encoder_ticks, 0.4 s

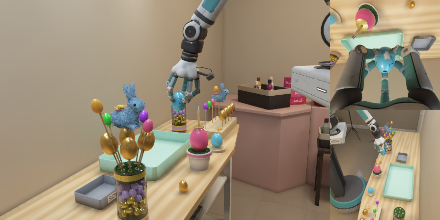R joints 25 23 119 -1 22 -34, 531 -224 308, 25 -13 -96, 96 19 22, 46, tips 0 -29 146, 28 -9 146, 19 26 146, -20 26 146, -29 -10 146. Torso joints 827. Base. Camera 462 848 507, 12 -97 -22, -99 -11 -4
2336,2304,3407,2035,2299,1658,46,0,-29,146,28,-9,146,19,26,146,-20,26,146,-29,-10,146,827,0,0,2048

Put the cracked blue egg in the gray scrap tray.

2252,2421,3306,2053,2281,1637,32,0,-18,142,13,-5,140,9,12,139,-11,14,141,-14,-5,139,827,0,0,2048
